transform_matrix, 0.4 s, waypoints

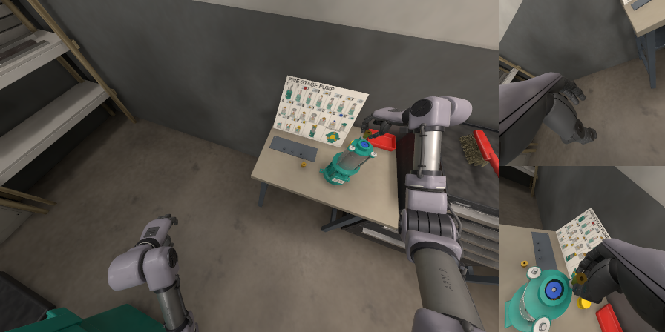R 595 -543 1057, 1 1 -100, 97 26 1, 17, tips 15 30 124, 22 63 125, 5 63 125, -12 43 55, -28 40 51. L 346 262 915, -1 6 -100, -100 2 1, 60, tips 15 -10 125, 24 -84 126, 5 -84 125, -14 -85 122, -36 -84 109. Base. Camera 225 -9 1574, 48 -7 -87, -14 -99 0
right matrix: -0.260 0.966 0.010 0.595 0.966 0.260 0.010 -0.543 0.007 0.012 -1.000 1.057; gripper: 0.017; thumb: 0.015 0.030 0.124; index: 0.022 0.063 0.125; middle: 0.005 0.063 0.125; ring: -0.012 0.043 0.055; little: -0.028 0.040 0.051
left matrix: -0.021 -1.000 -0.013 0.346 -0.998 0.020 0.056 0.262 -0.056 0.014 -0.998 0.915; gripper: 0.060; thumb: 0.015 -0.010 0.125; index: 0.024 -0.084 0.126; middle: 0.005 -0.084 0.125; ring: -0.014 -0.085 0.122; little: -0.036 -0.084 0.109
base: 0.000 0.000 0.000

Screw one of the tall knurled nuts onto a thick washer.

right matrix: 0.261 0.965 0.012 0.595 0.965 -0.261 0.006 -0.543 0.009 0.010 -1.000 1.057; gripper: 0.001; thumb: 0.019 0.065 0.108; index: 0.020 0.044 0.118; middle: 0.005 0.046 0.117; ring: -0.012 0.043 0.056
left thumb: 0.015 -0.009 0.125
